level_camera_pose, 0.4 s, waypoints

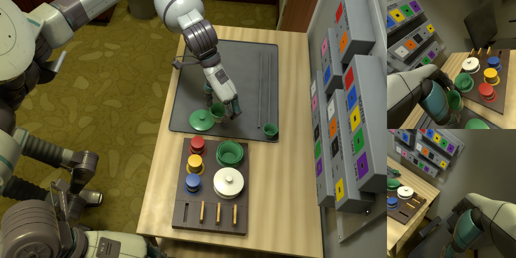R -135 739 146, 0 100 0, 99 0 -12, 119, tips 21 -14 152, 30 130 154, 6 130 155. L 80 900 655, -2 100 1, -70 -2 71, 56, tips 22 -17 153, 33 -93 154, 9 -95 155. Base. Camera 1060, 0 84 54, 100 1 0
R466685287500600500599500488119t500500500i500500500m500500500 L520725414498600501430498571056t500500500i500500500m500500500 B500500500

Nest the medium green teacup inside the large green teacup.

L527729392499600500430499571041t501490499i499504499m500506499
